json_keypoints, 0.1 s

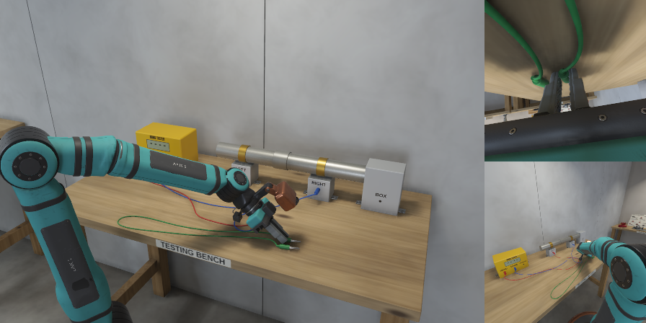R 295 -487 16, -9 -71 -69, 99 -13 0, 12. Camera -767 -556 761, 89 16 -42, 17 -99 -1
{"arm": {"points": [306.0, -400.9, 98.7, 278.9, -484.6, 15.6, 310.8, -488.8, 15.6]}}

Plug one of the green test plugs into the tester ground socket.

{"arm": {"points": [305.9, -400.9, 103.8, 285.5, -485.4, 20.4, 305.5, -487.9, 20.5]}}
